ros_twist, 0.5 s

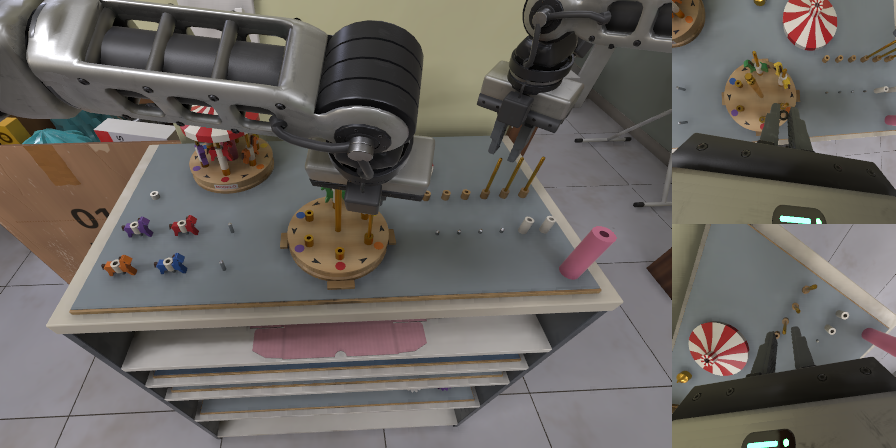R 552 -285 119, 13 -12 -98, -69 -72 0, 21. L 418 -52 151, 48 -11 -87, -23 -97 -1, 13. Base. Head -2 48. Camera 119 -3 430, 67 -2 -74, -3 -100 0

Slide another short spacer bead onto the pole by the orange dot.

right_twist: {linear: {x: 0.001, y: -0.003, z: -0.001}, angular: {x: 0.01, y: 0.01, z: 0.00}}
right_gripper: {position: 0.021}
left_twist: {linear: {x: 0.003, y: -0.003, z: 0.001}, angular: {x: -0.01, y: 0.00, z: -0.01}}
left_gripper: {position: 0.000}
cmd_vel: {linear: {x: 0.000, y: 0.000}, angular: {z: 0.000}}
head: {pan: 0.00, tilt: 0.00}
